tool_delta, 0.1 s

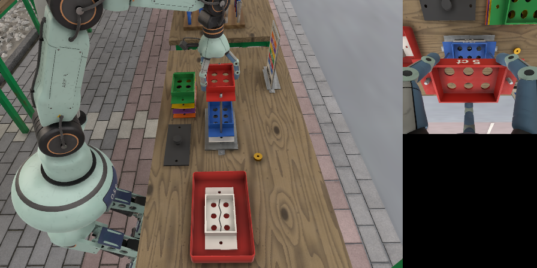R 12 575 789, 0 100 0, 52 0 86, 112, tips 0 -64 148, 52 27 148, -61 33 146. Base. Camera 823, -4 73 68, 100 5 0

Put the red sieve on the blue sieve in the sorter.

R500500505500500500485t500505500i488497500m521491502 B500500500
